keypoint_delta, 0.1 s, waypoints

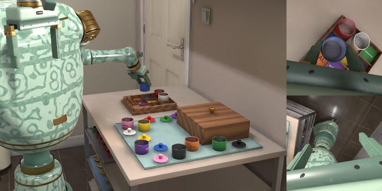R -254 191 854, 0 100 0, -57 0 -82, 110. L 3 560 1874, 39 82 41, 75 -2 -66, 55. Base. Camera 670, 0 32 95, 100 1 0

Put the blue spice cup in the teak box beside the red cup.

R499500500501500500501501500 L517513513494501509501500498 B500500500
